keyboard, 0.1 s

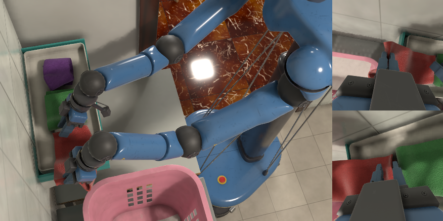R -242 1324 576, -45 84 -30, -23 21 95, 26. L -201 1272 398, -48 87 -12, -24 0 97, 7. Base. Camera 2514, 6 90 44, 100 -6 0

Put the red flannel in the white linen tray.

R> d5 r12 w12 i1 j1 L> a1 r1 w5 k1 x7
